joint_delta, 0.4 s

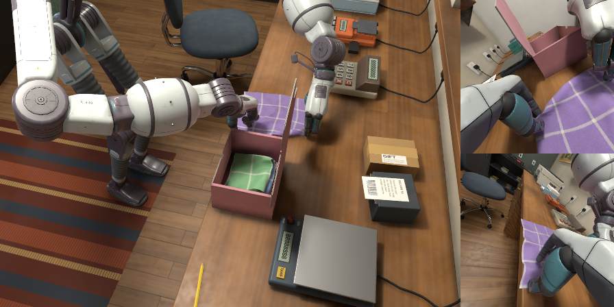R joints 76 52 -77 103 84 -44 -35, 637 -130 772, 4 2 -100, 25 97 3, 27, tips 21 25 154, 22 91 155, 9 54 93. L joints 98 20 -102 62 117 -37 -48, 830 -42 771, -2 -5 -100, -30 95 -4, 0, tips 22 -40 153, 24 -69 156, 8 -54 93. Torso joints 477. Base. Camera 1004 -1024 1743, -28 60 -75, 91 42 0

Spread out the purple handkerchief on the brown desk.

R499500500498502502497499t500500499i500500500m500500499 L498505503502500499496499t499492500i501508499m500500500 B500500500
